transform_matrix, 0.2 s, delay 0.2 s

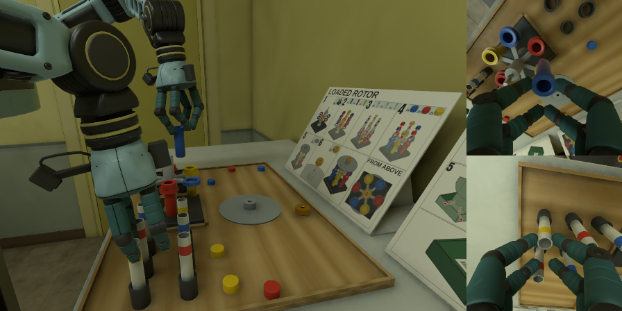R 395 -323 103, 14 2 -99, -14 99 0, 14, tips 19 -14 132, 19 16 132, -19 13 131, -19 -13 131. L 459 -49 203, 10 -8 -99, 67 74 0, 23, tips 18 19 131, 19 -20 131, -19 -7 127, -19 6 127. Base. Camera 449 -638 301, 19 94 -28, 98 -21 -3
right matrix: -0.980 -0.143 0.138 0.395 -0.142 0.990 0.016 -0.323 -0.139 -0.004 -0.990 0.103; gripper: 0.014; thumb: 0.019 -0.014 0.132; index: 0.019 0.016 0.132; middle: -0.019 0.013 0.131; ring: -0.019 -0.013 0.131
left matrix: -0.736 0.670 0.097 0.459 0.665 0.743 -0.083 -0.049 -0.127 0.003 -0.992 0.203; gripper: 0.023; thumb: 0.018 0.019 0.131; index: 0.019 -0.020 0.131; middle: -0.019 -0.007 0.127; ring: -0.019 0.006 0.127
base: 0.000 0.000 0.000

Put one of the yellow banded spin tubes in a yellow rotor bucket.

right matrix: -0.980 -0.143 0.139 0.395 -0.142 0.990 0.017 -0.323 -0.140 -0.003 -0.990 0.103; gripper: 0.000; thumb: 0.019 -0.003 0.127; index: 0.019 -0.001 0.124; middle: -0.019 -0.001 0.125; ring: -0.019 0.001 0.125
left matrix: -0.858 0.497 0.126 0.480 0.493 0.868 -0.066 -0.119 -0.142 0.006 -0.990 0.188; gripper: 0.008; thumb: 0.018 0.007 0.127; index: 0.019 -0.001 0.124; middle: -0.019 -0.004 0.126; ring: -0.019 0.003 0.126
